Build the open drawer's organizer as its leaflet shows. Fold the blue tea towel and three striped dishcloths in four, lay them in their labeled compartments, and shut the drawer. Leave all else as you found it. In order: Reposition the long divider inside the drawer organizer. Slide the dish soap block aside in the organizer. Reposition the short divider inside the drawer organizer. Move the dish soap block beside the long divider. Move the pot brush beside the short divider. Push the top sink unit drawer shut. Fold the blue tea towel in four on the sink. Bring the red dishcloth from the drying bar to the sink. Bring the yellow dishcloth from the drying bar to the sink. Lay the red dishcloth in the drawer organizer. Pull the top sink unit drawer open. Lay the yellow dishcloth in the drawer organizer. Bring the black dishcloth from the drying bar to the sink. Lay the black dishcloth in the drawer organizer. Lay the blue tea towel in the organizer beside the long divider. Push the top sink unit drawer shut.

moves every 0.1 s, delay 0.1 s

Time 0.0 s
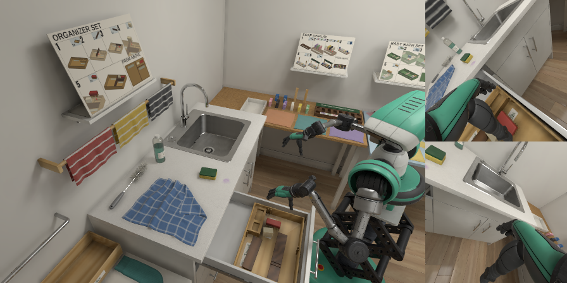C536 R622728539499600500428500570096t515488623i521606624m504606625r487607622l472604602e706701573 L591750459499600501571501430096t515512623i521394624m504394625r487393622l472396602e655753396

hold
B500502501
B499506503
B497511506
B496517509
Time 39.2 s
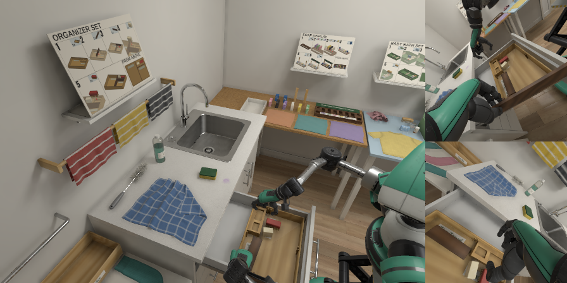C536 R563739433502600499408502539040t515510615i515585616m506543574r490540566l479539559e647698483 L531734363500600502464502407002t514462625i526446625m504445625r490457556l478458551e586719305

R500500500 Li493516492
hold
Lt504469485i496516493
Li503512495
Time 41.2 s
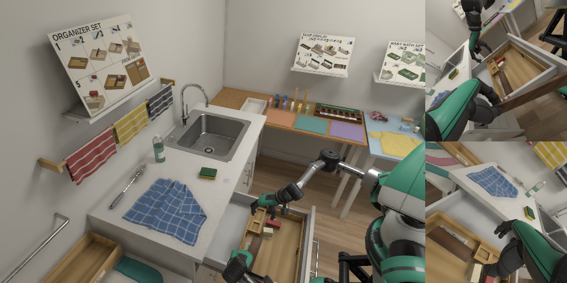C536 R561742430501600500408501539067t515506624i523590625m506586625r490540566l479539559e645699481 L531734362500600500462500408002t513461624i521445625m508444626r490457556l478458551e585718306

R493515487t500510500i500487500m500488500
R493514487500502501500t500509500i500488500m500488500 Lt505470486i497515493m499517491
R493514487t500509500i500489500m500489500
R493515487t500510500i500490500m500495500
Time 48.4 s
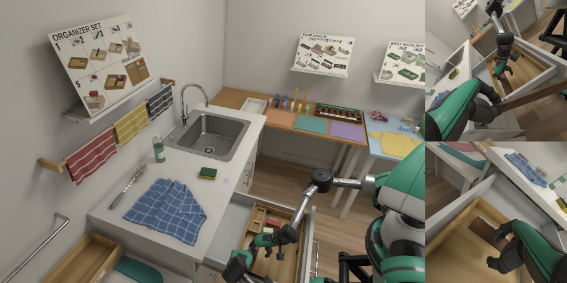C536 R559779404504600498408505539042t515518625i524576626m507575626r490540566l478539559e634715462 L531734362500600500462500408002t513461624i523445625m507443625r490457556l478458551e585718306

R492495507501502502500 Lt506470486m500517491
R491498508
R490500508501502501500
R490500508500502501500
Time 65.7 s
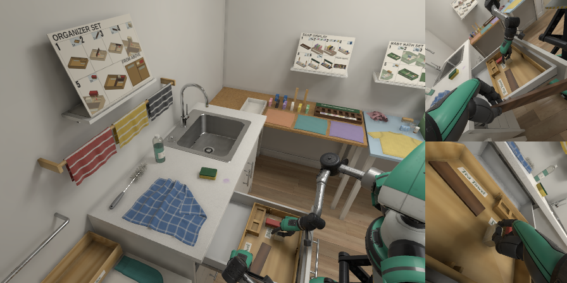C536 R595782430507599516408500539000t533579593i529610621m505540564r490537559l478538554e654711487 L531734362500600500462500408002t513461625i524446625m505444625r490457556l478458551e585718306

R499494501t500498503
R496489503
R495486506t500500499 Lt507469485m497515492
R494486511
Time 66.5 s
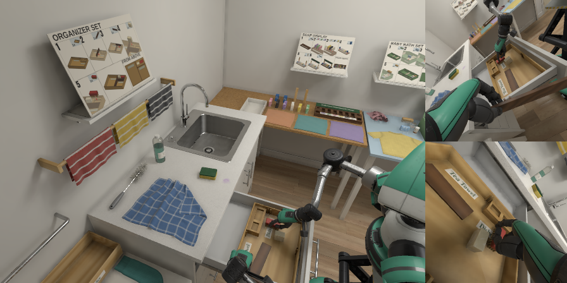C536 R591775440507598516408501538000t533578594i529610622m505540564r490537559l478538554e659706491 L531734362500600500462500408002t514462625i523445625m508444625r490457556l478458551e585718306

R494500526 Lt507469485m497515492
R496502522 Li498514494m496513493
R497504517 Lm497514493
R498505510 Lm498515492
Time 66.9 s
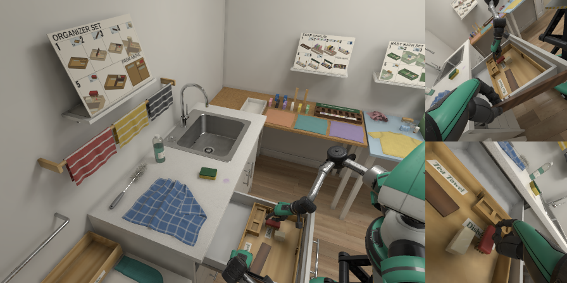C536 R590775449507598516408501538000t533578594i529610622m505540564r490537559l478538554e663705494 L531734362500600500462500408002t515462625i522445625m508445625r490457556l478458551e585718306

R499505505
Li498515493m496514493
hold
hold
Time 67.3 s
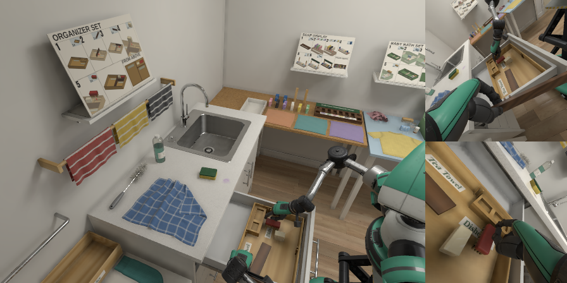C536 R589777451507598516408501538000t533578594i529610622m505540564r490537559l478538554e665705494 L531734362500600500462500408002t516462625i523445625m510445625r490457556l478458551e585718306

hold
hold
R499501500
R498503499
R498505499
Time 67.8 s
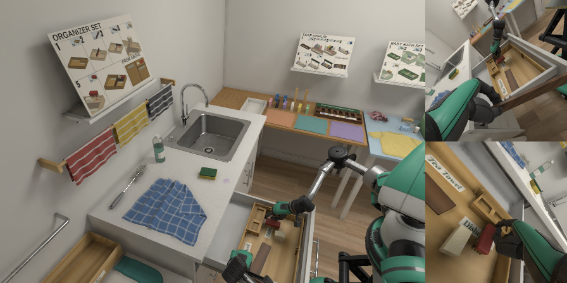C536 R589777451507598516408500539000t533578594i529610622m505540564r490537559l478538554e665705494 L531734362500600500462500408002t516462625i523445625m510445625r490457556l478458551e585718306

R499505500
R501504500 Lt506468485m495515492
R502503499
R503503499
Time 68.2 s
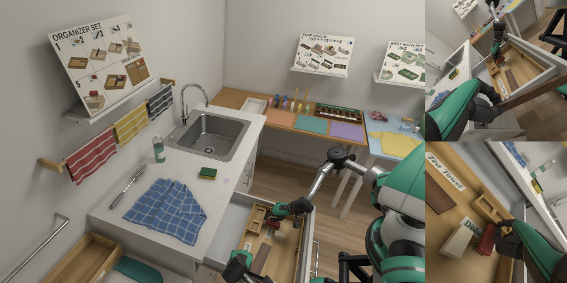C536 R589779451507598516408501539000t533578594i529609622m505540564r490537559l478538554e664706494 L531734362500600500462500408002t515462625i523445625m507444625r490457556l478458551e585718306

R503503499500499500500 Lt506468484m503516491
R504503498
R505502498 Lt502468484m503513492
R506501498 Li497517492m501511493
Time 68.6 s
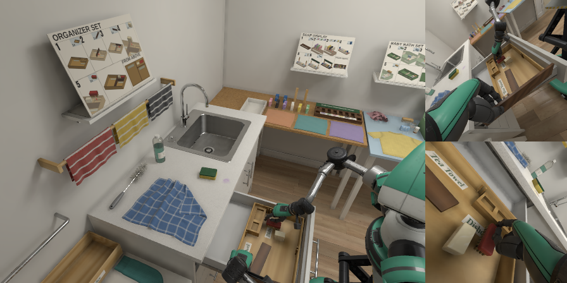C536 R590781450507598516407500538000t533578594i529610622m505540564r490537559l478538554e665707494 L531734362500600500462500408001t520462625i524443625m504449624r490457556l478458551e585718306

R506500498
R506500498 Lt499469485i496518492
R506500498
R506500498
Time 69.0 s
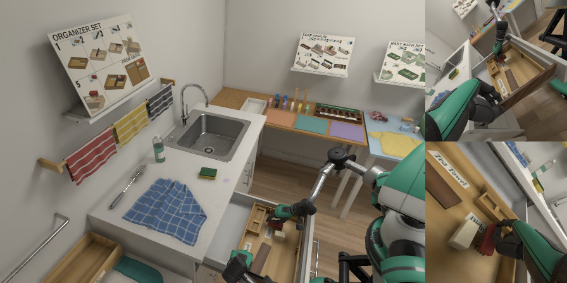C536 R592781449507598516407500538000t533578594i529610622m505540564r490537559l478538554e665707494 L531734362500600500462500408001t519462625i525444625m505448624r490457556l478458551e585718306

R506500498
R506500498
R506500498 Lt498469485m501511494
R506500498
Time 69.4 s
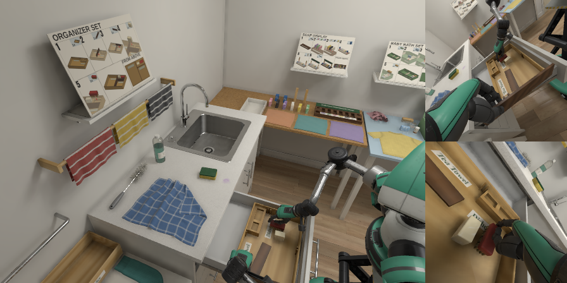C536 R594781448507598516407500538000t533578594i529610622m505540564r490537559l478538554e666707495 L531734362500600500462500408001t519462625i524443625m505448624r490457556l478458551e585718306

R506500497
R506500497 Lt497468485i497517493m497509496
R505499498
R505499499
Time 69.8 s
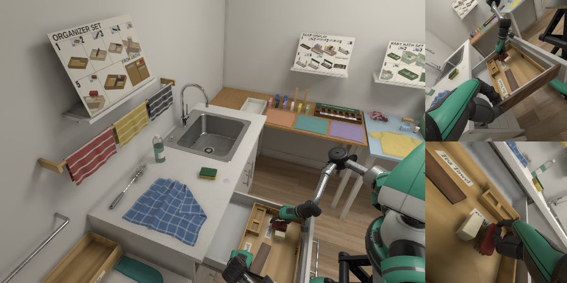C536 R597781447507598516407500538000t533578594i529610622m505540564r490537559l478538554e667708495 L531734362500600500462500408002t518462625i524444625m508446624r490457556l478458551e585718306

R503500499 Lt501468484m499514492
Li494513494m499517491
hold
Lt505468485i496512494m496515492
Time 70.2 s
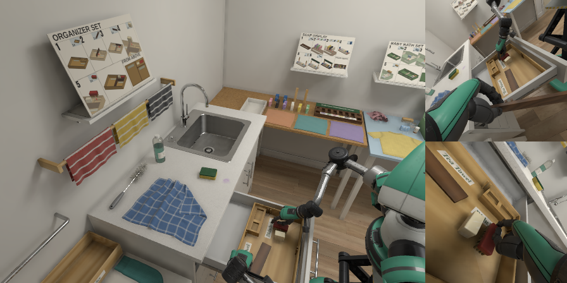C536 R598781447507598516407500538000t533578594i529610622m505540564r490537559l478538554e667708495 L531734362500600500462500408001t513462625i525447625m509443626r490457556l478458551e585718306

Lt507470486i499512495
R500497500 L501499501500499499500t507472487i499510495
R500494500 L501498503499498498500t507473488m497514493
R500490500 L502496506499497496500t506474488e497492501
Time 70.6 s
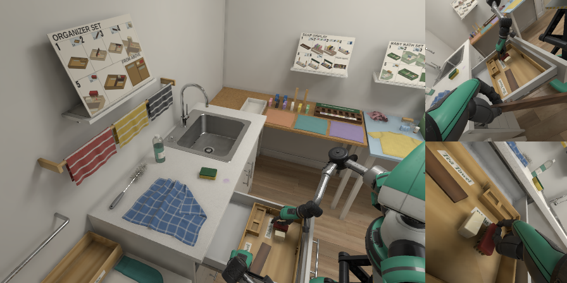C536 R598781447507598516407500538000t533578594i529610622m505540564r490537559l478538554e667708495 L531734362501600500462500407002t512461624i523446625m509443626r490457556l478458551e585718306

R499486500 L502494509498496494500t506475489i498510496m497513493e496490503
R498481501 L503493511498494492500
R498478501 L504493514498493490500t506476490
R498476501 L505493517498493490500t505476490
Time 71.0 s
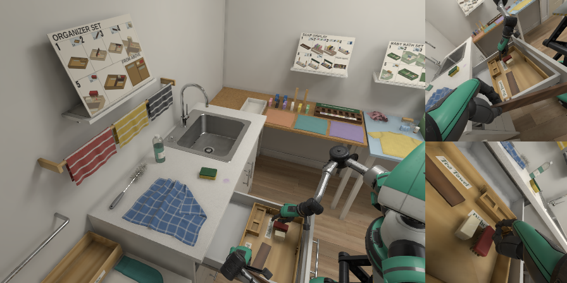C536 R598775447507598516407500538000t533578594i529610622m505540564r490537559l478538554e668706496 L532732366509600497468500405002t514461624i522444625m508444625r490457556l478458551e584715308

R499478502500499500500 L506495520497493491500
R500479505499497500500 L508498524498495493500
R502481507498495500500 L509502527499496495500
R502483509497494500500 L511505531
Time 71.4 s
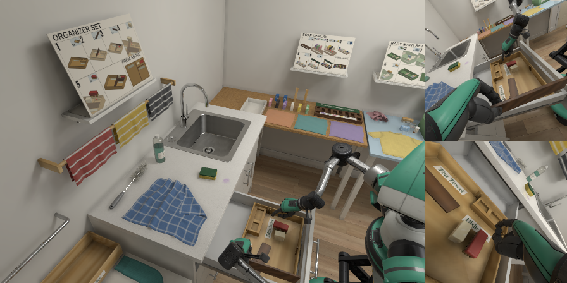C536 R597765448506599516406500535000t533578594i529610622m505540564r490537559l478538554e672701498 L536730375523597495478500403002t514461625i522444625m508444625r490457556l478458551e582715316

R502485510497493500500 L512508534499498499500
R502485511497492501500 L512509536499499499500
R503485511497492501500 L512509536500499499500
R503485511497492501500 L513508536500499499500
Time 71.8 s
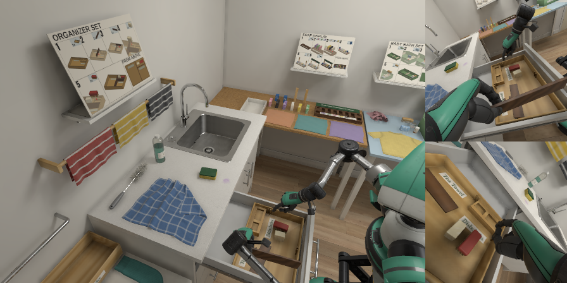C536 R598759453504599513403501525000t533578594i529610622m505540564r490537559l478538554e682698501 L541734389525597494480499402002t514461625i522444625m508444625r490457556l478458551e582718322

R503485511497492500500 L513509536500499499500
R503485511497492500500 L513509535500499498500
R502485512497493501500 L512509535e501502518
R502485512497493501500 L512509535500499499500e501501518
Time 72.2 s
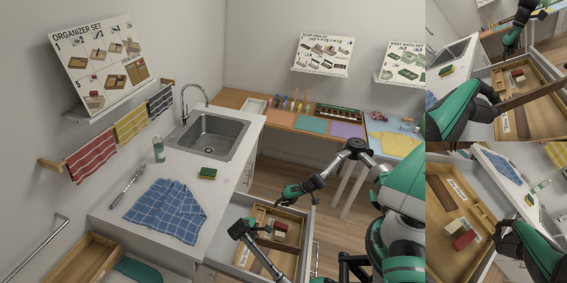C536 R599753457503599510401501515000t533578594i529610622m505540564r490537559l478538554e689697502 L547737402527596494481499402002t514461625i522444625m508444625r490457556l478458551e583720328

R503485511497492500500 L512510535500499499500e502502519
R503485511497492500500 L512513533
R502485511497492501500 L511516531
R502485511497493501500 L510522527t505477490i499511496
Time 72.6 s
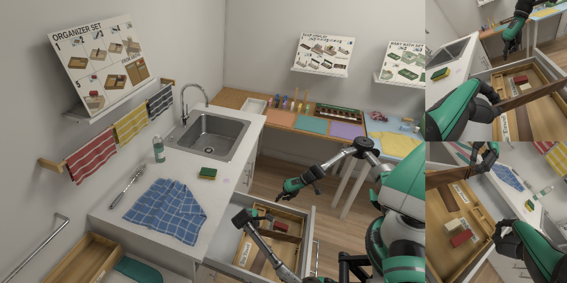C536 R600747461501600506400501503000t533578594i529610622m505540564r490537559l478538554e697695502 L552742417529596494482499402002t514461625i522444625m508444625r490457556l478458551e583720337

R502485511497493501500 L509526524
R502486511497493500500 L507526520500499500500
R502488509497493500500 L506524517
R502490507498495500500 L505519513
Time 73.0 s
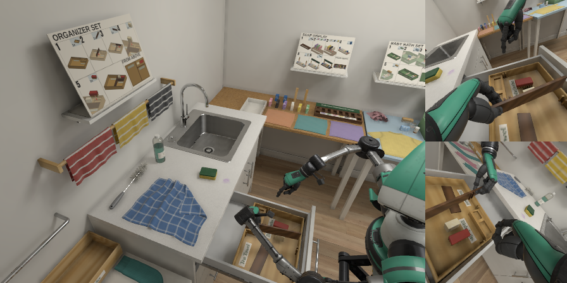C536 R601741466500600502400500491000t533578594i529610622m505540564r490537559l478538554e704695502 L556753428529595494483499402003t515461624i523444625m508444625r490457556l478458551e586724344

R501494505499497500500 L504513508
R501497502 L502506504
hold
L500499500
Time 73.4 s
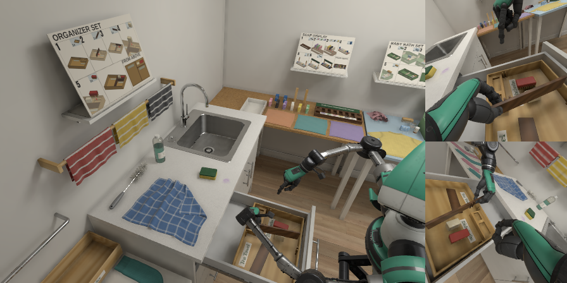C536 R602739468500600500401500487000t533578594i529610622m505540564r490537559l478538554e705695502 L558758431529596494483499401003t515461624i523444625m508444625r490457556l478458551e587726346

hold
hold
hold
L500500500500502499500
L500500500501504498500
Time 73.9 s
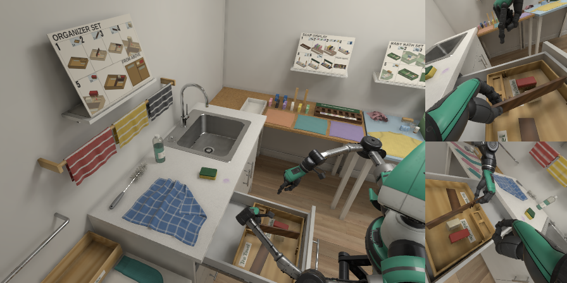C536 R602739468500600500401500487000t533578594i529610622m505540564r490537559l478538554e705695502 L558758431529596494483499402003t515461624i523444625m508444625r490457556l478458551e587726346

L500500501501506497500
L499501501501508496500
L499502501501509495500
L499502501502510494500
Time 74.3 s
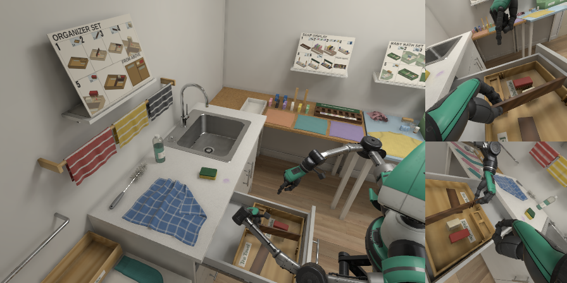C536 R602739468500600500401500487000t533578594i529610622m505540564r490537559l478538554e705695502 L557758431533594492473502404003t515461624i523444625m508444625r490457556l478458551e588723350

R500499500 L499504501502510495500
L500504501501509495500
L501503500500506497500
L502500499e507480519
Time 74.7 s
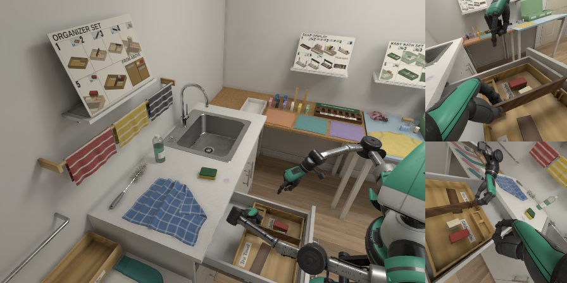C536 R602739468500600500401500487000t533578594i529610622m505540564r490537559l478538554e705695502 L557760432539591490461506408002t515461624i523444625m508444625r490457556l478458551e590713363

Le503492507
L500499499500500500500
hold
hold
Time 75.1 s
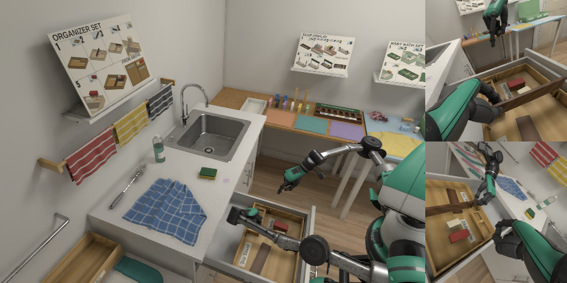C536 R602739468500600500401500487000t533578594i529610622m505540564r490537559l478538554e705694502 L558760432539592489460506409002t515461624i523444625m508444625r490457556l478458551e592707368

hold
Le495510491
Lt505477490m498513493e492519484
R500499499e500505501 L500500499e491522483
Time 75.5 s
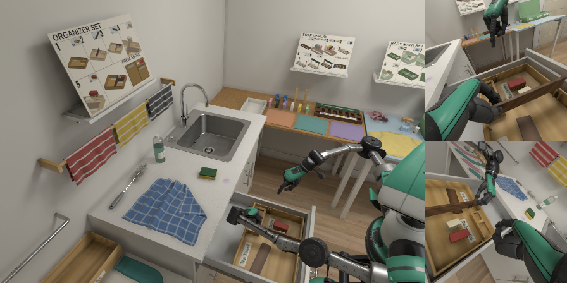C536 R602739468500600500401500487000t533578594i529610622m505540564r490537559l478538554e705695502 L558760432539592489460506409002t515461624i523444625m508444625r490457556l478458551e591709367

R500498499e500507501 Le491521486
Re499511501 Le491522487
Re498514501 Le491522488
Re498514502 Le491521490
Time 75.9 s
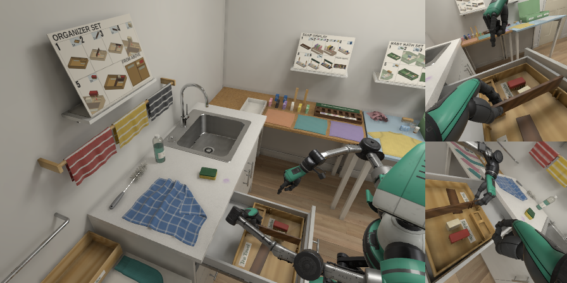C536 R602739468500600500401500488000t533578594i529610622m505540564r490537559l478538554e704699502 L557760432539592489460506409002t516462625i523444625m509445624r490457556l478458551e586720359

Re498514502 Le491520492
Re497514502 Le492519493
Re497514502 Le492517495
Re497512502 L500499500e493515496
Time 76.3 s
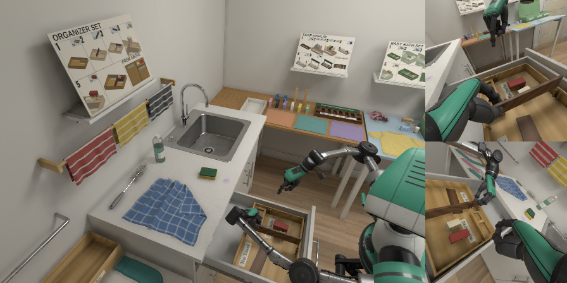C536 R602739468500600501401500488000t533578594i529610622m505540564r490537559l478538554e703704503 L557760432539592489460506409002t516462625i523444625m509445624r490457556l478458551e584727357

Re497510501 Le495512498
R500500500 L501500500
Re499504501 L500500500e498504499
hold
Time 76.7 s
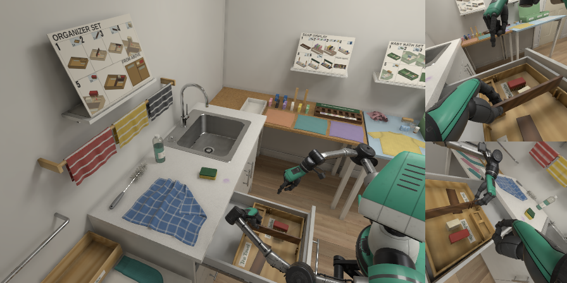C536 R602739468500600501401500488000t533578594i529610622m505540564r490537559l478538554e702708504 L557760432539592489460506409002t516462625i523444625m509445624r490457556l478458551e581732356

hold
hold
L501500500
hold
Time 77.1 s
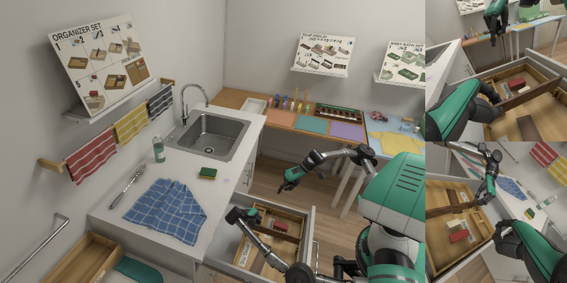C536 R602739468500600501401500488000t533578594i529610622m505540564r490537559l478538554e702708504 L557760432539592489460506409002t516462625i523444626m509445624r490457556l478458551e581733355

hold
L500500500500501500500
L500500500501503500500
L501500500502504501500
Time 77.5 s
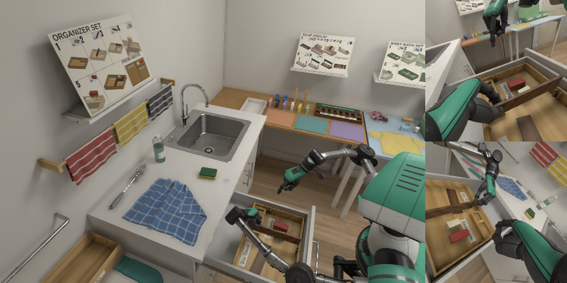C536 R602739468500600501401500488000t533578594i529610622m505540564r490537559l478538554e702708504 L558760432539592489459506409002t516462625i523444626m509445624r490457556l478458551e581733356

L502501499501504501500
L502502499501503501500
L501504499501502501500
L501506499501501501500
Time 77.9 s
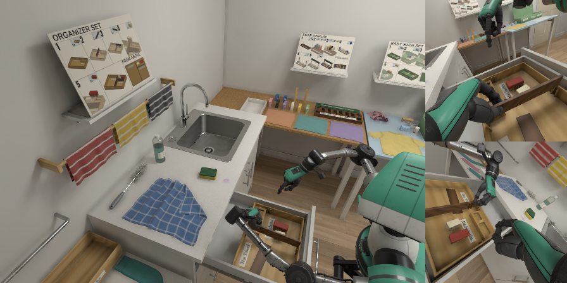C536 R602739468500600501401500488000t533578594i529610622m505540564r490537559l478538554e702708504 L558761432537592489454508411002t516462625i523444626m509445624r490457556l478458551e581732356

L501507499500500501500
L501506500500500501500
L501504500
hold
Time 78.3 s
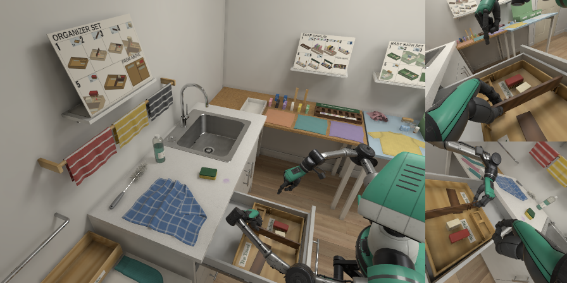C536 R602739468500600501401500488000t533578594i529610622m505540564r490537559l478538554e702708504 L558764431535593489454507412002t516462625i523444626m509445624r490457556l478458551e581734355

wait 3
L500501500
L500502500
L499504500
L499505499500500499500
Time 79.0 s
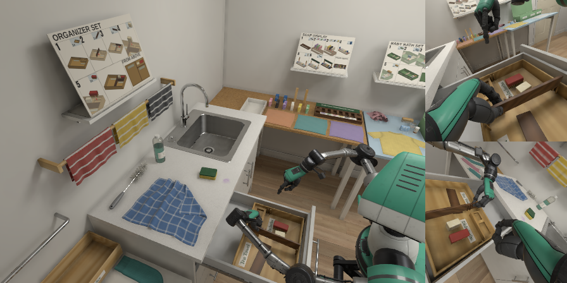C536 R602739468500600501401500488000t533578594i529610622m505540564r490537559l478538554e702708504 L558765431535593489454507412002t516462625i523444626m509445624r490457556l478458551e582735355

L500505499
L500504500
L500504500499499499500
L500505500
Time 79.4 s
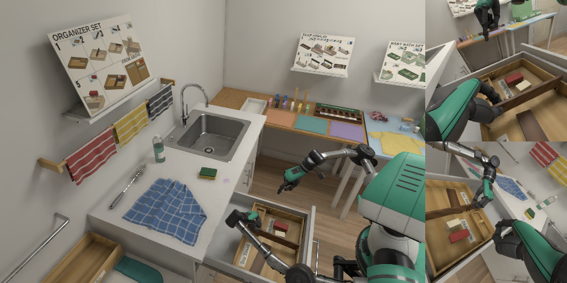C536 R602739468500600501401500488000t533578594i529610622m505540564r490537559l478538554e702708504 L558767431536593489454508412002t516462625i523444626m509445624r490457556l478458551e582735356

L500505500500500499500
L500505500
L500505500500500499500
L500505500499500499500
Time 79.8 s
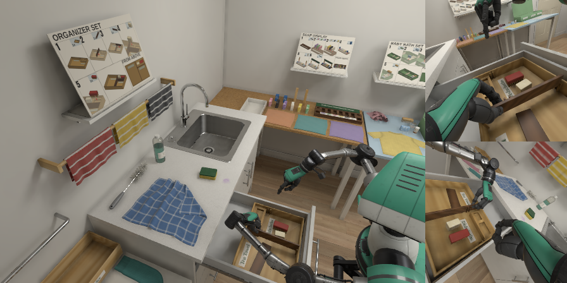C536 R602739468500600501401500488000t533578594i529610622m505540564r490537559l478538554e702708504 L558769431537592489454508411002t516462625i523444625m509445624r490457556l478458551e582735357

L500505500499500499500
L500505500
L500505500500500499500
L500505499
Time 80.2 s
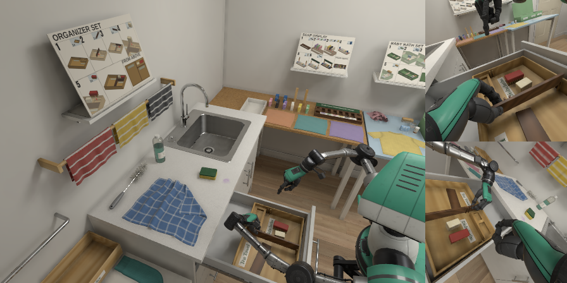C536 R602739468500600501401500488000t533578594i529610622m505540564r490537559l478538554e702708504 L557771432538592488455508411002t516462625i523444625m509445624r490457556l478458551e583735358

L500505500500500499500
L500505500
L500503500
L501502499499500500500
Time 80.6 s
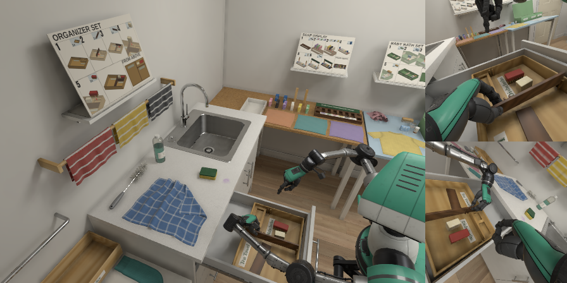C536 R602739468500600501401500488000t533578594i529610622m505540564r490537559l478538554e702708504 L557774432540591488455508411002t516462625i523444625m509445624r490457556l478458551e583735359

L501501499
hold
L500499500
hold
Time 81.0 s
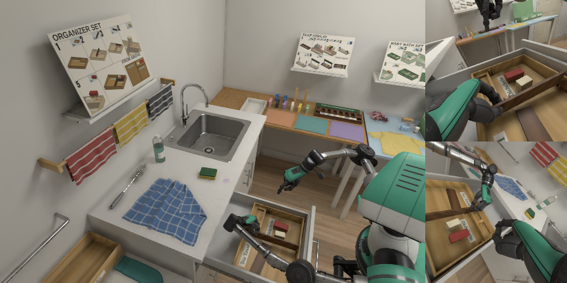C536 R602739468500600500401500488000t533578594i529610622m505540564r490537559l478538554e702708504 L557774432540591488455508411002t516462625i523444625m509445624r490457556l478458551e583735360

hold
hold
Li499510496m496512495
hold
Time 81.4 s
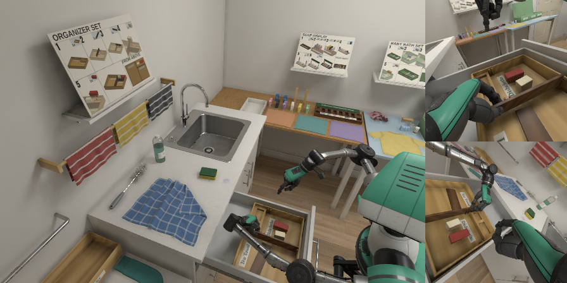C536 R602739468500600501401500488000t533578594i529610622m505540564r490537559l478538554e702708504 L557774432540591488455508411002t516462625i523444625m509445624r490457556l478458551e583734360

L501500499
L501501499m500509496
L501502499
L500502499
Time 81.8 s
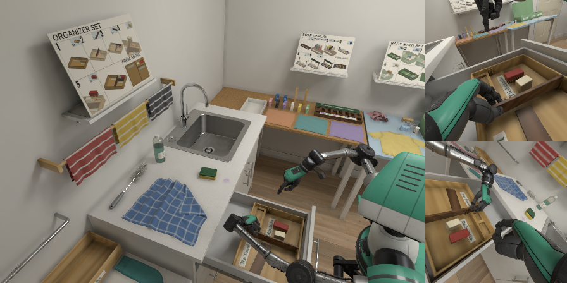C536 R602739468500600500401500488000t533578594i529610622m505540564r490537559l478538554e702708504 L557774432540591488455508411002t516462625i524444626m505445625r490457556l478458551e583735359

L500502499t503477491
L501503500
L501503500
L501503500
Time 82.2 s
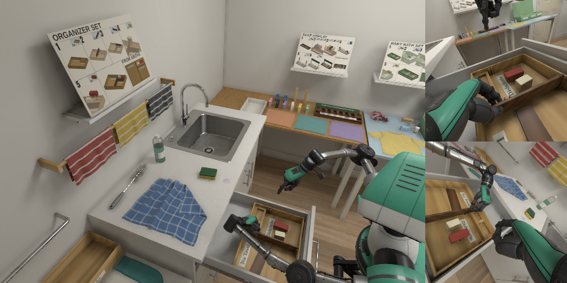C536 R602739468500600500401500488000t533578594i529610622m505540564r490537559l478538554e702708504 L557776432540591488455508411002t516462625i524443626m505445625r490457556l478458551e584735360

L500502499
L501502499
L501499500
hold
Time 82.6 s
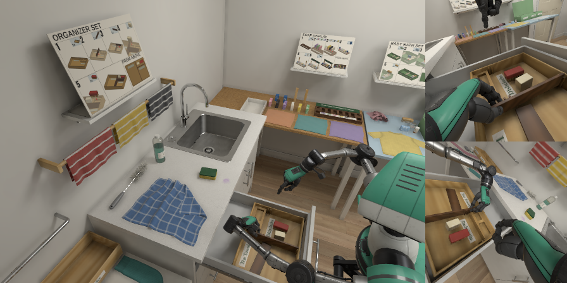C536 R602739468500600500401500488000t533578594i529610622m505540564r490537559l478538554e702708504 L557777432540591488455508411002t516461625i524443626m505445625r490457556l478458551e584736360

hold
Lt502477491m500510495
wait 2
Lt501484494i498508497m500507497
Lt500495498i500502499m500502499
Lt500501500i500499500m500499500
Lt500501500i500498500
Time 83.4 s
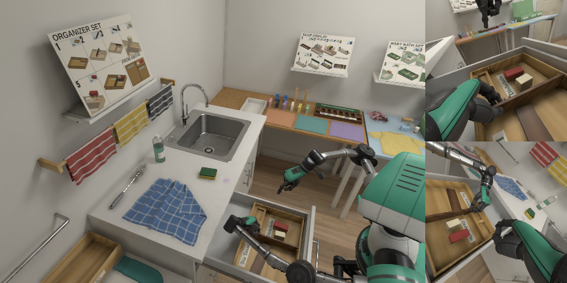C536 R602739468500600501401500488000t533578594i529610622m505540564r490537559l478538554e702708504 L557776432540591488455508411004t516463625i524443625m506444626r490457556l478458551e584736360

Lt500501500i500498500m500498500
Lt500502500i500498500m500497500
Lt500506500i500494500m500493500r500501502l500501501
Lt500506500m500491500r500503503l501502503
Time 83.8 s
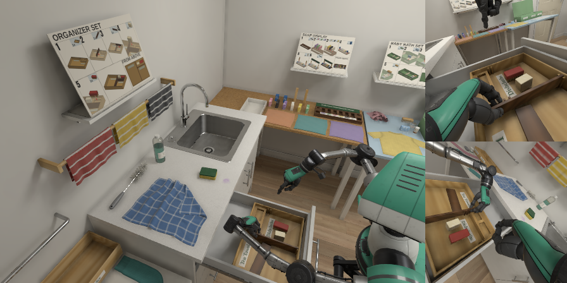C536 R602739468500600501401500488000t533578594i529610622m505540564r490537559l478538554e702708504 L558776432540591488455508411009t516465625i524440626m506442625r490457556l478458551e584736360

Lt500504499i500497500m500492500r500502506l501502505
Lm501493500r500500504l500500504
L500500500m501494501r500500503l500500503
Li499500500r500500502
